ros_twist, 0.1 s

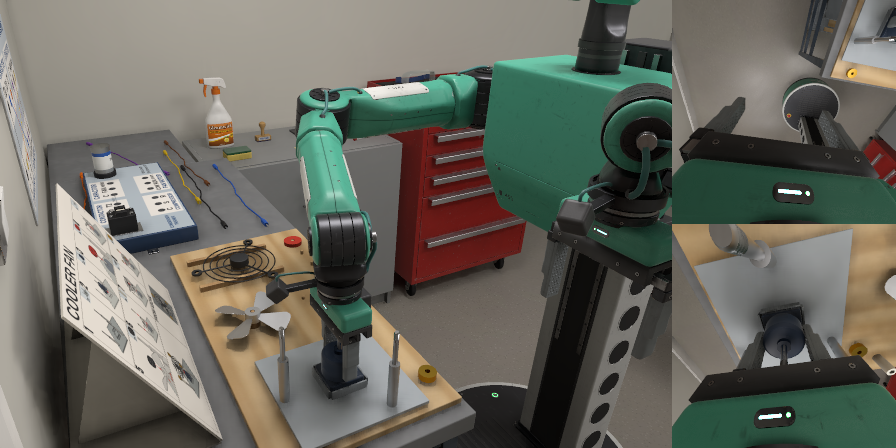R 610 91 62, -1 0 -100, 0 -100 0, 55. L 436 356 264, 0 0 -100, 0 -100 0, 110. Base. Camera 903 650 605, -41 -80 -44, -89 45 1

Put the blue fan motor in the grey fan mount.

right_twist: {linear: {x: 0.000, y: 0.000, z: -0.009}, angular: {x: 0.00, y: 0.00, z: 0.00}}
right_gripper: {position: 0.070}
left_twist: {linear: {x: 0.000, y: 0.000, z: 0.000}, angular: {x: 0.00, y: 0.00, z: 0.00}}
left_gripper: {position: 0.110}
cmd_vel: {linear: {x: 0.000, y: 0.000}, angular: {z: 0.00}}
